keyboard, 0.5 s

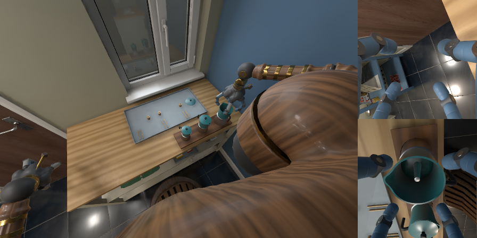R 342 653 537, 0 100 0, -41 0 -91, 104, tips 0 -62 178, 63 0 179, 0 62 179, -62 0 178. L -760 705 115, -63 70 32, 67 29 68, 90, tips 0 55 179, 54 0 179, 0 -55 179, -54 0 179. Base. Head -29 57. Camera 860, 0 83 55, 100 0 0

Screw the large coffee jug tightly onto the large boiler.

R> f24 q6
